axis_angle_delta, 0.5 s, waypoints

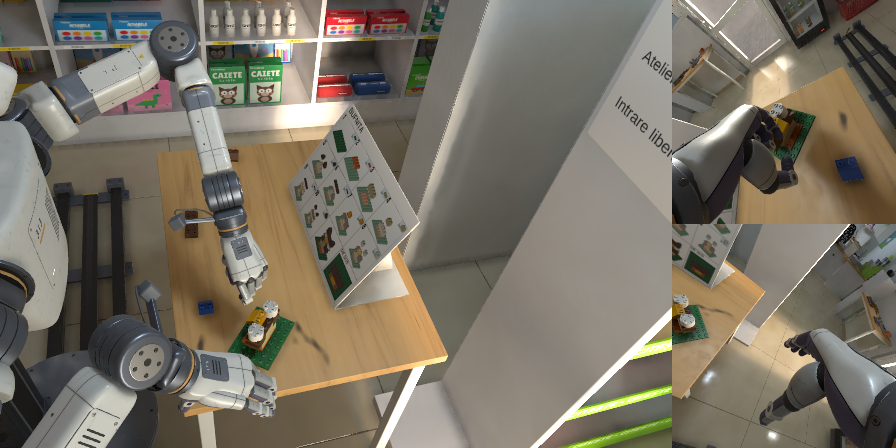R 389 -345 267, 0 0 -100, 100 0 0, 96, tips 15 -12 123, 21 106 124, 4 106 125, -13 107 122, -28 104 102. L 449 -33 89, 0 0 -100, -28 96 0, 16, tips 17 -25 106, 17 -69 108, 6 -43 74, -10 -41 64, -22 -40 58. Base. Camera 364 -708 1035, 26 64 -72, 96 -25 12

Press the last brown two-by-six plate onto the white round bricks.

right position: 0.1 0.0 0.0; rotation: -0.89 0.45 -0.01 0.1
left position: -2.3 8.9 -1.1; rotation: 0.00 0.00 -1.00 34.1; gripper: 1.6; thumb: 0.0 0.1 0.0; index: 0.0 0.0 0.0; middle: 0.0 -0.1 -0.1; ring: 0.0 0.1 0.1; little: 0.1 0.1 0.2
base: 0.0 0.0 0.0
